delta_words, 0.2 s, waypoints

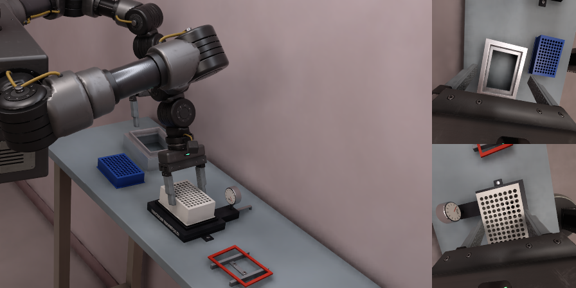R 25 888 1472, 22 93 -29, -80 0 -60, 79. L -81 843 1796, 17 94 -29, -86 0 -51, 110. Camera 1806, 5 45 89, 99 -11 0

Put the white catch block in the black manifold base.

R down 13 tipaway 0 close 10 L right 0 tipaway 0
